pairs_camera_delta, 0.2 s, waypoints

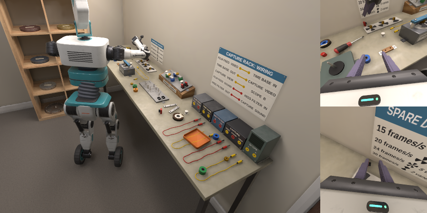R -135 -581 2080, 42 29 86, 76 41 -51, 38. L -517 -538 2026, 78 44 44, 13 57 -81, 64. Base. Camera 818, 7 -82 -57

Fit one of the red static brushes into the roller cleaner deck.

R: position x=+0 y=+0 z=+0 | L: position x=+17 y=-3 z=+37 rotation rx=+0.6 ry=-3.4 rz=-2.1 grip=-1 | base forward=+0 left=+0 turn_left=+0.0
